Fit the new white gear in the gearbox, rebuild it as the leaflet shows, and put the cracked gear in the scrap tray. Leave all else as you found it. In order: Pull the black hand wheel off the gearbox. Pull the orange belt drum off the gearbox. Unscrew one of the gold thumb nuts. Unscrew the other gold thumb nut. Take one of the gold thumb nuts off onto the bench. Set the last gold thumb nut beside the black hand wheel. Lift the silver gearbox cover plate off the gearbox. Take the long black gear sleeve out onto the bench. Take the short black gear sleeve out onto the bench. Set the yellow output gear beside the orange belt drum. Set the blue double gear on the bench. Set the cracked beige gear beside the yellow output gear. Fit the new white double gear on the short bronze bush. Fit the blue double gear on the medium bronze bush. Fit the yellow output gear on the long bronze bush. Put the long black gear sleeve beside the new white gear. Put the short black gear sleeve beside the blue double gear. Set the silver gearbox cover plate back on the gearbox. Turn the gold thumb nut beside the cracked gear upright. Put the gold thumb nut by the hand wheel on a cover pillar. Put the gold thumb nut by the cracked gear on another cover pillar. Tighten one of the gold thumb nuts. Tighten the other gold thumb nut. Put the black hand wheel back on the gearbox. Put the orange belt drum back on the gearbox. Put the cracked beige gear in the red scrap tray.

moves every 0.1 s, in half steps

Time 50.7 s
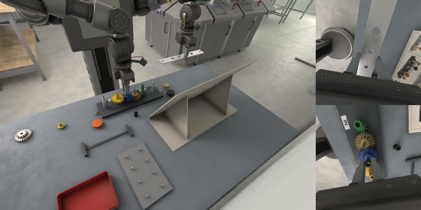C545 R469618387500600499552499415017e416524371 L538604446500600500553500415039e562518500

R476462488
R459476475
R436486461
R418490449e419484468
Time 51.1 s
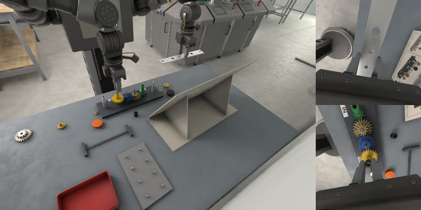C545 R459614382500600499552499415017e407519368 L538604446500600500553500415039e562518500

R407494446e409486467
R407500446
R412518449
R419540451
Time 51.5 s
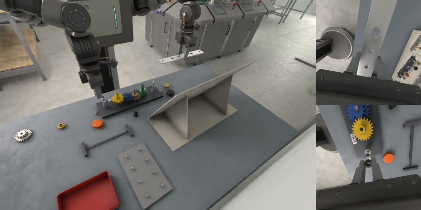C545 R441616371500600500552500415017e388519361 L538604446500600500553500415039e562518500

R427562457
R434574461
R449576469
R462574478e478546482
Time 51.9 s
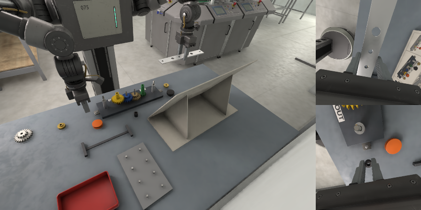C545 R429630364500600500552500415017e377529355 L538604446500600500553500415039e562518500

R480556487
R493538496500500500515
R500516500
R501506502
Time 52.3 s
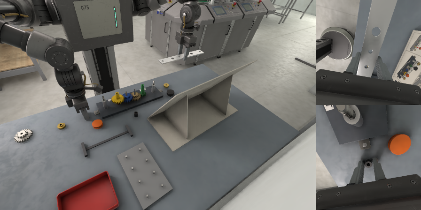C545 R427637363500600500552500415031e376534353 L538604446500600500553500415039e562518500

hold
hold
hold
R500482500
R500462500
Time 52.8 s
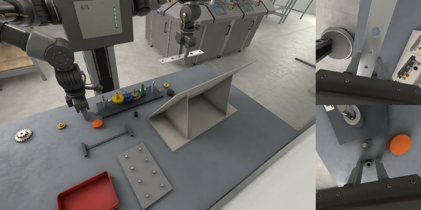C545 R427636363500600500552500415032e376534353 L538604446500600500553500415039e561518500

R498434501
R499416502
R506410505
R517422509
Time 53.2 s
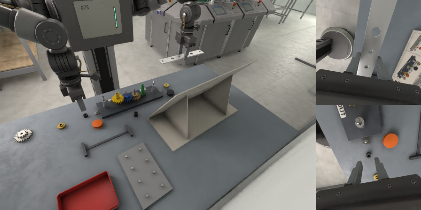C545 R427623363500600500552500415032e373524356 L538604446500600500553500415039e562518500

R538448524e534458521
R561470536
R581488547
R591496552
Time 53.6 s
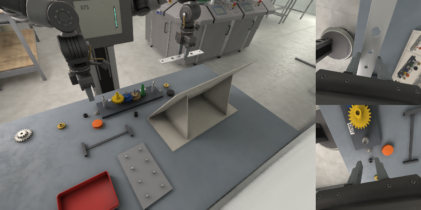C545 R438613369500600500552500415032e383518360 L538604446500600500553500415039e562518500

R592502556
R587504553
R571504543
R551510531
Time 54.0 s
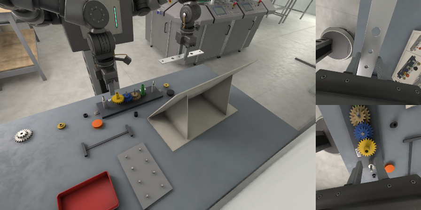C545 R454614379500600500552500415032e401519366 L538604446500600500553500415039e562518500

R530532516
R512552507e527530498
R502554501
R500540500
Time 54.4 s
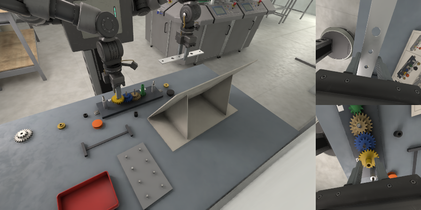C545 R460622382500600500552500414032e408524366 L538604446500600500553500415039e562518500

R498522501
hold
hold
R500500500500500500476
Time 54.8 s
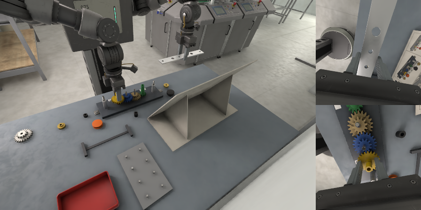C545 R460625382500600500552500415032e408526366 L538604446500600500553500415039e562518500

hold
hold
hold
hold
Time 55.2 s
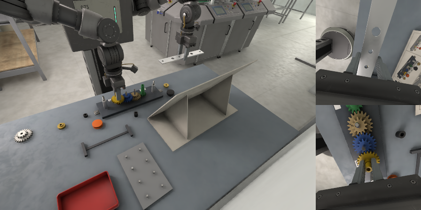C545 R460625382500600500552500415017e408526366 L538604446500600500553500415039e562518500

hold
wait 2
R500484500
R500466500
R498448499
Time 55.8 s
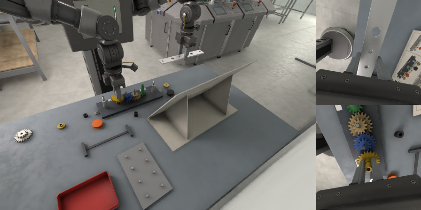C545 R460622382500600500552500415017e408524366 L538604446500600500553500415039e562518500

R494442495
R484450482
R473464466
R456478444
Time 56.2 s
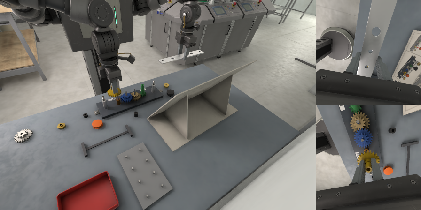C545 R458613380500600500552500415017e402518366 L538604446500600500553500415039e562518500

R445490427
R441508420
R441524422
R442540424e449524476
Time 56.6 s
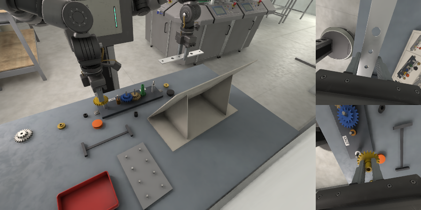C545 R447612365500600500552500415017e389519361 L538604446500600500553500415039e562518500

R445550427e454526478
R448556430
R450556431
R458560444e465554475
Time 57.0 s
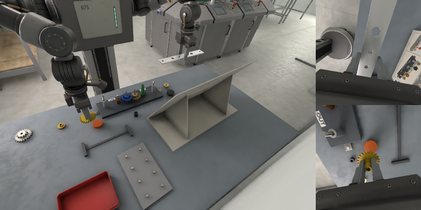C545 R435624349500600500552500415017e381526356 L538604446500600500553500415039e562518500

R467560460e472558477
R484550480e487544485
R494532493498500501515e498526492
R501516502
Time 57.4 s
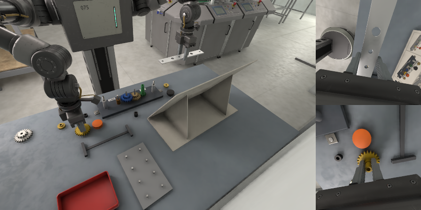C545 R431634343500600500552500415017e378535353 L538604446500600500553500415039e562518500

hold
R500500500
hold
hold
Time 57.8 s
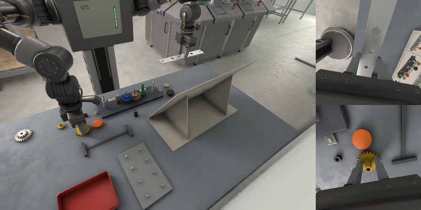C545 R431635343499600500552500415032e378536353 L538604446500600500553500415039e562518500

hold
hold
R500484500
R500466500
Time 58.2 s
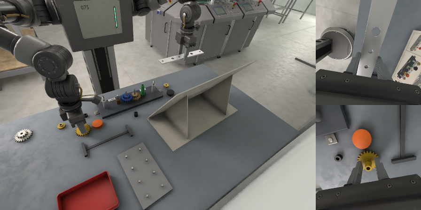C545 R431633343499600500552500415032e378535353 L538604446500600500553500415039e562518500

R503448503
R508440512501498498504
R523446529502494499500
R539456547500492500508
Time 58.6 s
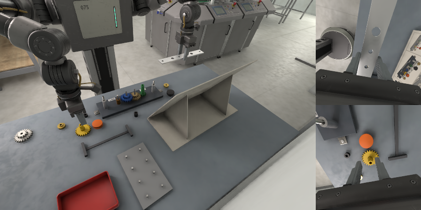C545 R434622347500600500554500416040e377529355 L538604446500600500553500415039e562518500

R555464565500490500500
R564464573500488500504
R567466578500486500500e564470527
R565470579500486500504
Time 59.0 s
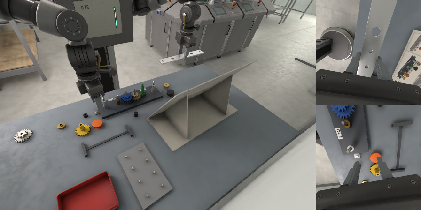C545 R447615362500600500561499421048e388523359 L538604446500600500553500415039e562518500

R568482580500486500500
R568496582500488500500
R568506582502488499500
R567512578502486499500
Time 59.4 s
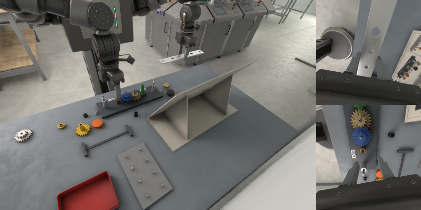C545 R461614378500600500568500427048e403521365 L538604446500600500553500415039e561518500

R557516566500488500500
R545522553500492500500
R526540532500496500500
R510556514
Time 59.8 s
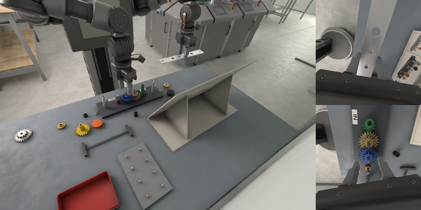C545 R469621388500600500572500431048e415525370 L538604446500600500553500415039e562518500

R501554502
R499540498
R500520500
hold
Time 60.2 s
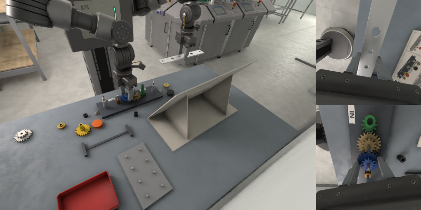C545 R469628388500600500572500430048e417531369 L538604446500600500553500415039e562518500

hold
R498500501500498500475
hold
hold
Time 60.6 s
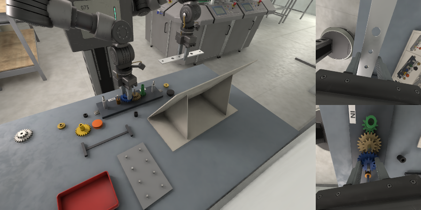C545 R469628388500600500573500431034e417531369 L538604446500600500553500415039e562518500

hold
hold
hold
R500482500e497482505
R500462500e492468507
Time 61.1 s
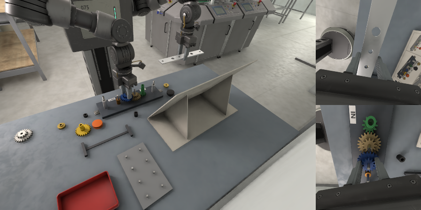C545 R469626388500600500572500431033e417530369 L538604446500600500553500415039e562518500

R498442501e486458508
R493436498500502500500e481456508
R478446490500504500500
R455462482500506500500
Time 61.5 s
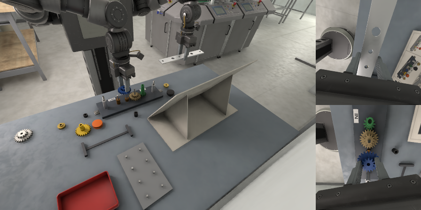C545 R467614387500600500571500430033e413522370 L538604446500600500553500415039e562518500

R429476471500508500500
R407482461500512500500
R398488458502514499500
R395496456502514499500
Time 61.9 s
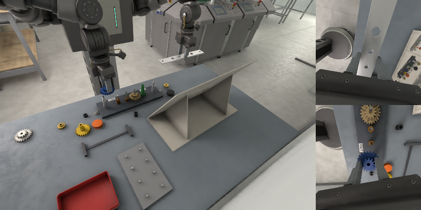C545 R448611379501600500565499424033e395519363 L538604446500600500553500415039e562518500

R398516459501512502500e405508470
R403536460501512502500e415520473
R411554462501512502500
R416566464500510500500
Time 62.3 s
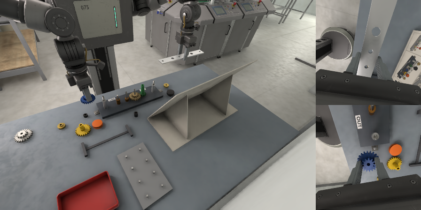C545 R429619371500600500558500419033e376523357 L538604446500600500553500415039e562518500

R419572466498510501500
R422570469498510501500
R434560474500508500500
R448546478500506500500
